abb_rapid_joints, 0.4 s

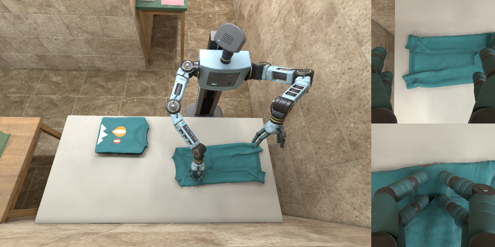R joints 77 23 -92 61 -127 51 -38, 713 -156 51, 61 0 -79, 0 -100 0, 12, tips 18 -14 132, 19 14 131, -19 14 131, -19 -14 131. L joints 133 37 -107 86 -80 81 -43, 582 178 401, 53 0 -85, 0 -100 0, 112, tips 18 66 131, 19 -66 131, -19 -66 131, -19 66 131. Torso joints 665. Base. Camera 845 -268 1226, -40 3 -91, -1 100 3
T_ROB_R: MoveAbsJ [76.9,23.5,-91.7,61.1,-127.0,50.6,-38.1], vmax, fine, tool0;
T_ROB_R: g_MoveTo 11.7;
T_ROB_R: Set_thumb [18.5,-13.7,131.6];
T_ROB_R: Set_index [18.6,14.2,130.9];
T_ROB_R: Set_middle [-18.6,14.1,131.0];
T_ROB_R: Set_ring [-18.6,-14.0,131.0];
T_ROB_L: MoveAbsJ [133.1,36.9,-106.6,86.1,-80.3,81.0,-42.9], vmax, fine, tool0;
T_ROB_L: g_MoveTo 111.7;
T_ROB_L: Set_thumb [18.3,66.2,131.1];
T_ROB_L: Set_index [18.6,-66.5,130.9];
T_ROB_L: Set_middle [-18.6,-66.3,131.0];
T_ROB_L: Set_ring [-18.6,65.9,131.2];
Set_torso [665.0];
Set_base [0.0,0.0,0.0];

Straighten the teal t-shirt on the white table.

T_ROB_R: MoveAbsJ [77.7,21.3,-90.9,55.8,-125.9,48.9,-41.4], vmax, fine, tool0;
T_ROB_R: g_MoveTo 11.8;
T_ROB_R: Set_thumb [18.5,-13.2,131.1];
T_ROB_R: Set_index [18.6,13.6,131.4];
T_ROB_R: Set_middle [-18.6,14.4,131.1];
T_ROB_R: Set_ring [-18.6,-14.3,131.2];
T_ROB_L: MoveAbsJ [133.1,36.9,-106.6,86.2,-80.3,81.0,-42.8], vmax, fine, tool0;
T_ROB_L: Set_thumb [18.3,65.6,131.0];
T_ROB_L: Set_middle [-18.6,-66.4,130.9];
T_ROB_L: Set_ring [-18.6,65.6,130.8];
